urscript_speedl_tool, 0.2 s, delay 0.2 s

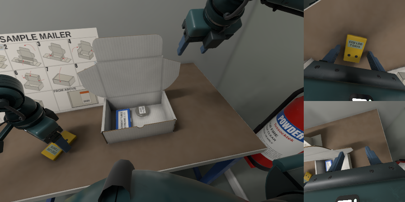R 120 158 378, -11 80 59, 98 0 19, 64. L -306 380 197, 0 100 0, -91 0 41, 82. Base. Head -11 45. Camera 1206, 0 70 71, 100 0 0

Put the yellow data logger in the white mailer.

speedl(in_tool([0.000, 0.000, 0.000, 0.00, 0.00, 0.00]), a=5) # right
rq_move(106) # right
speedl(in_tool([-0.002, 0.001, 0.006, 0.00, 0.00, 0.00]), a=5) # left
rq_move(65) # left
set_base([0.000, 0.000, 0.00])
set_head([0.00, 0.00])
